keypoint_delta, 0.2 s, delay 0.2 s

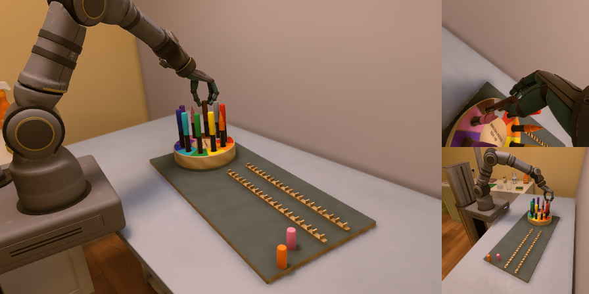R -72 301 1041, 0 100 0, 90 0 43, 20, tips 12 22 104, 17 54 105, 3 56 105. Base. Camera 474, -3 40 92, 100 7 0

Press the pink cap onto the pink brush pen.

R506461478489500496512500503t500495500i500508501m500506500 B500500500
